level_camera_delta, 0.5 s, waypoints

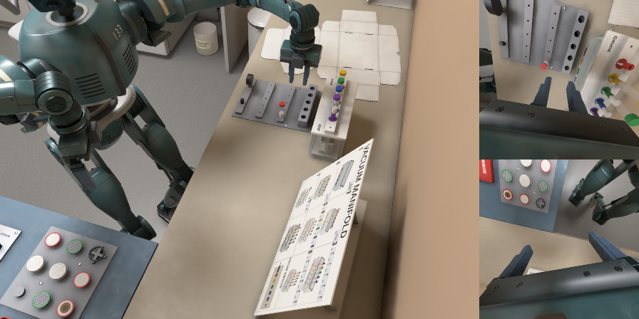R -355 684 529, -1 100 -1, -15 0 99, 110. L 147 805 926, 0 100 0, 95 0 -31, 31. Base. Camera 992, -3 79 61, 100 4 0

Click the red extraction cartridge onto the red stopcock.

R500500500 L456576507500500501500 B500500500
